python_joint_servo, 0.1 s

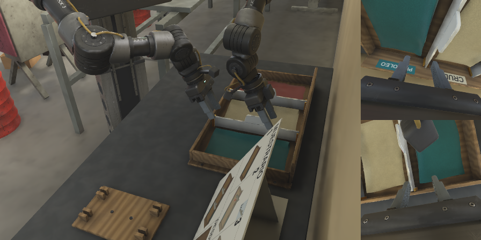R joints 63 -5 -96 84 -58 -46 125, 468 132 95, 36 30 -88, 63 -77 0, 48. L joints 83 17 -121 80 -64 -28 16, 610 249 95, 36 29 -89, -63 77 0, 48. Torso joints 882. Base. Camera 1258 -360 734, -74 34 -58, 47 88 -7
right.servo_j([1.104, -0.092, -1.669, 1.469, -1.020, -0.794, 2.174])
right.gripper.move(0.048)
left.servo_j([1.447, 0.293, -2.115, 1.404, -1.110, -0.492, 0.286])
left.gripper.move(0.048)
torso.move(0.882)
base.move(0.000, 0.000, 0.000)

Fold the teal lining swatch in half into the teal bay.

right.servo_j([1.163, -0.055, -1.622, 1.622, -1.176, -0.736, 2.251])
right.gripper.move(0.070)
left.servo_j([1.511, 0.314, -2.077, 1.560, -1.274, -0.459, 0.525])
left.gripper.move(0.070)
torso.move(0.881)
